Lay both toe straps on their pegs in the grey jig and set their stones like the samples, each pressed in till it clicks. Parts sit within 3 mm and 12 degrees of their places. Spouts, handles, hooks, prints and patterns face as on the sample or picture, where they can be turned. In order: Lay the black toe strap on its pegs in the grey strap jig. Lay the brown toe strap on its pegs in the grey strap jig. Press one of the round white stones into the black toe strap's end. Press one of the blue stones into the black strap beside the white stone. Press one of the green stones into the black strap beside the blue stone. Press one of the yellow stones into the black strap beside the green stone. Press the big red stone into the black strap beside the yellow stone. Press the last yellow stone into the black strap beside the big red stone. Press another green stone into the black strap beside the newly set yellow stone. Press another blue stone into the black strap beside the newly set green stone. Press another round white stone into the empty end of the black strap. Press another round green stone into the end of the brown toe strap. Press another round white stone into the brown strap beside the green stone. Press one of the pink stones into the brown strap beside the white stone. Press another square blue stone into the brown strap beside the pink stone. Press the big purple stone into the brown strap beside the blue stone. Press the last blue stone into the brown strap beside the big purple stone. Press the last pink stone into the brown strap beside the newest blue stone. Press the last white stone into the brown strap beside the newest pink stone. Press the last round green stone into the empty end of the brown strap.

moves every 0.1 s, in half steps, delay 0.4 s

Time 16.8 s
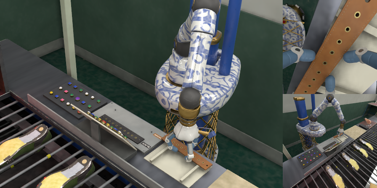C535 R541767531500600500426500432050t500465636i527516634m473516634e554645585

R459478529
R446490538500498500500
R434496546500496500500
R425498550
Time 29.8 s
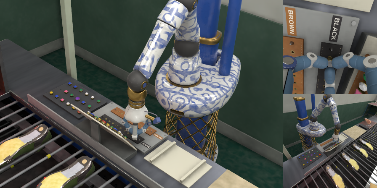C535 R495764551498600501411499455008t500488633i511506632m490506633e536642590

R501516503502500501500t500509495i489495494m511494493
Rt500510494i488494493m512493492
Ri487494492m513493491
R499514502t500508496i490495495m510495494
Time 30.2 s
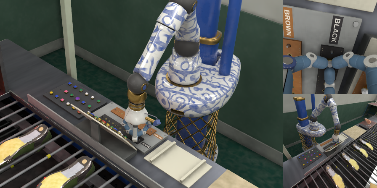C535 R495766551498600501411499455009t500487632i512505631m490505631e535644589

R501508503t500503498i496498498m504498498
R503500504t500499500i500500501m500500501
R504488506t500498500i501501500m499501500
R502478510t500497500i502501500m498501500
R491476518t500497500i502501499m497501500
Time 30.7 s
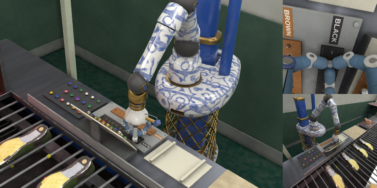C535 R495766551498600501411498455009t500488632i512506631m490506631e535644589

R478482527500502500500t500495500i504502500m495503500
R463488544500504500500i503502501m495503501
R449494560t500497501
R437496570502502501500i501502501
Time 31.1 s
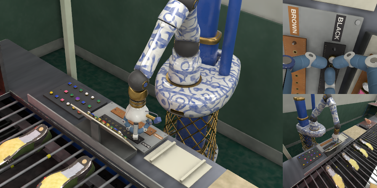C535 R495763553498600502411499455012t500486632i513507631m489507631e536642591

R433498579502504501500
R429500583t500499500i501501501
R428500585500504500500
R429500583e464504516
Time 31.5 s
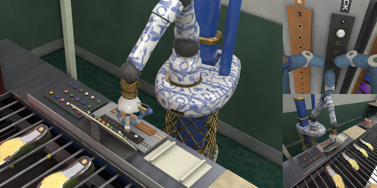C535 R486761563498600501410499457021t500481632i516508632m484509632e533639596

R430500581502502501500e463506513
R430500581502502501500
R429500583502504501500
R429500583
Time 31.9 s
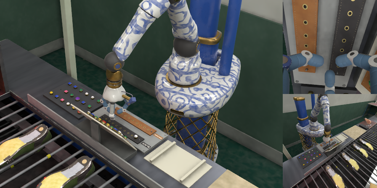C535 R471761581498600501409499459022t500480633i517510633m484509632e524639601

R429500583501504503500
R429502583
R429500583502502501500
R429500583502504501500
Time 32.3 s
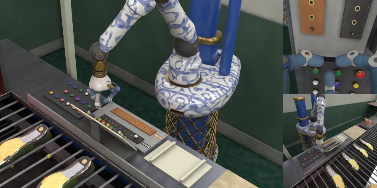C535 R456761599498600502408499461023t500480633i517510633m484509632e515640605

R430500581
R430502581499504502500
R430502581
R437500574501502503500
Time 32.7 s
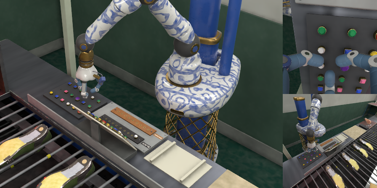C535 R440761618497600503407499463023t500480633i517510633m484509632e504644611

R449500560501504503500
R465500541
R477500524
R489500513502502501500
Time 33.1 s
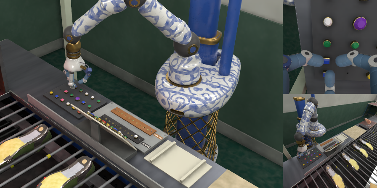C535 R425761636497600503406498465023t500480633i517510633m484509632e492650618

hold
hold
hold
R501516498
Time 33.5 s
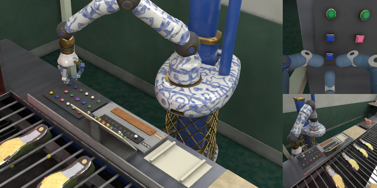C535 R418761643496600503406498467023t500480633i517510633m484509632e486655623

R503534499
R503534499
R502522501
R500510500
